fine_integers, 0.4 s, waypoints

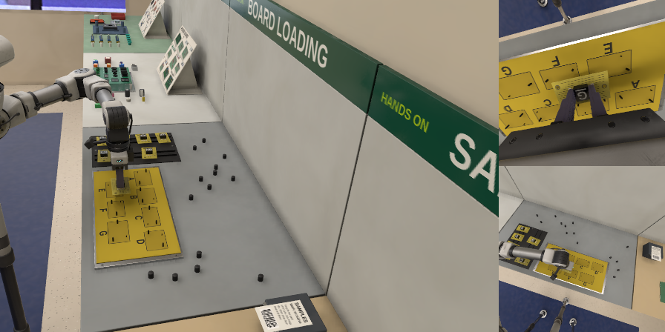R 424 -354 933, 0 1 -100, 68 73 1, 25. Base. Camera -517 -1285 1729, 78 39 -48, 49 -87 9
42414,-35368,93333,11476,29223,114,2477,0,0,0

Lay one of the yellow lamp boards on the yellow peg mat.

31522,-44417,92476,11486,29229,42,0,0,0,0
